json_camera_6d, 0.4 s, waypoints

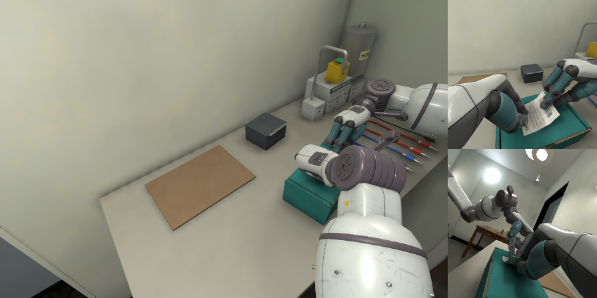R 317 19 682, -41 90 17, -72 -20 -67, 0, tips 21 50 152, 25 65 155, 9 56 78. L 266 66 655, 40 41 82, 70 43 -57, 0, tips 20 -46 152, 27 -62 154, 9 -55 86. Base. Camera 1471, -8 -74 -67
{"right": {"position": [0.317, 0.019, 0.682], "rotation": [0.567, 0.394, -0.724, -0.717, -0.198, -0.669], "gripper": 0.000, "thumb": [0.021, 0.050, 0.152], "index": [0.025, 0.065, 0.155], "middle": [0.009, 0.056, 0.078]}, "left": {"position": [0.266, 0.066, 0.655], "rotation": [0.583, -0.804, 0.117, 0.705, 0.429, -0.565], "gripper": 0.000, "thumb": [0.020, -0.046, 0.152], "index": [0.027, -0.062, 0.154], "middle": [0.009, -0.055, 0.086]}, "base": [0.000, 0.000, 0.000]}

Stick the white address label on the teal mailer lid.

{"right": {"position": [0.317, 0.019, 0.682], "rotation": [0.567, 0.394, -0.724, -0.716, -0.198, -0.669], "gripper": 0.000, "thumb": [0.024, 0.060, 0.149], "index": [0.027, 0.051, 0.150], "middle": [0.009, 0.056, 0.078]}, "left": {"position": [0.267, 0.075, 0.663], "rotation": [0.583, -0.804, 0.118, 0.705, 0.428, -0.566], "gripper": 0.000, "thumb": [0.021, -0.054, 0.150], "index": [0.027, -0.061, 0.153], "middle": [0.009, -0.055, 0.084]}, "base": [0.000, 0.000, 0.000]}
